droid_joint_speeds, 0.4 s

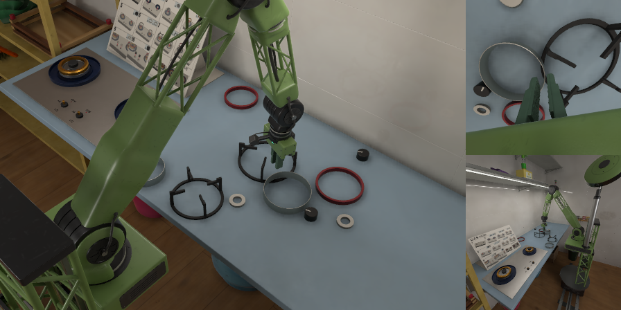R joints 12 35 130 8 15 1, 652 -114 940, 1 3 -100, 34 94 4, 15. Torso joints 698. Base. Camera -272 -766 2077, 53 48 -70, 67 -74 0

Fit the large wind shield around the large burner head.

[0.01, 0.16, 0.03, 0.37, -0.17, -0.38, 0.86, 0.000, 0.000, 0.000, 0.000]
